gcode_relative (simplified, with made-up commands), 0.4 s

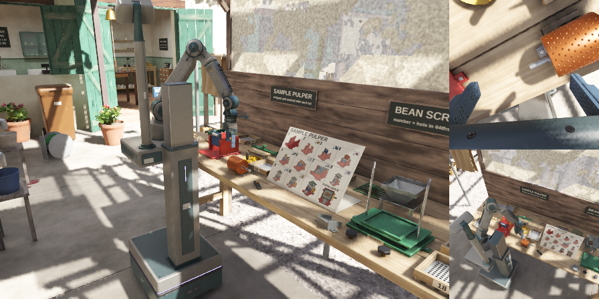R -222 -277 150, 0 0 -100, -93 37 0, 110. Base. Camera -1583 691 652, 79 -54 -31, -56 -83 0

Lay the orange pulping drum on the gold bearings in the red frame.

G91 G1 X-70.8 Y18.2 Z-16.9 A-0.4 B0.0 C17.8 S110.0
